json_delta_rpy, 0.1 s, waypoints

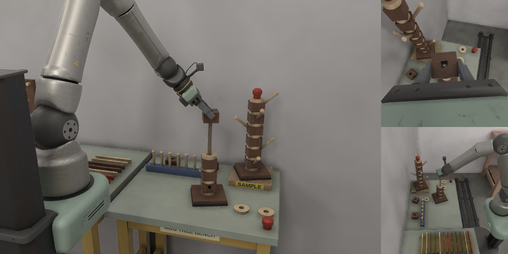R 481 -304 1059, 21 -66 -72, -95 -31 0, 54. Base. Camera -635 -524 1391, 92 24 -32, 25 -97 1

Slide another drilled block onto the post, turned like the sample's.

{"arm": {"position": {"x": 0.6, "y": -0.1, "z": -59.0}, "rotation": {"roll": 0.0, "pitch": 0.0, "yaw": -0.4}, "grip": 0.40}, "base": {"forward": 0.0, "left": -0.6, "turn_left": 0.0}}
